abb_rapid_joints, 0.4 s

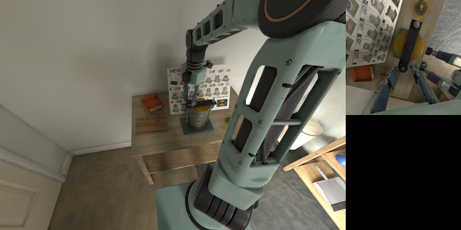R joints 37 17 37 108 -13 59 -118, 462 -47 235, 0 -1 -100, -84 -54 1, 42. Torso joints 341. Base. Head -10 50. Camera -4 122 693, 63 -11 -77, -17 -98 0
MoveAbsJ [37.5,17.4,37.0,108.2,-12.5,58.6,-117.6], vmax, fine, tool0;
g_MoveTo 42.3;
Set_torso [340.7];
Set_base [0.0,0.0,0.0];
Set_head [-10.0,50.0];

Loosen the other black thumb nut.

MoveAbsJ [29.7,16.0,27.3,108.1,-8.4,58.2,-69.1], vmax, fine, tool0;
Set_base [-0.1,0.0,0.0];
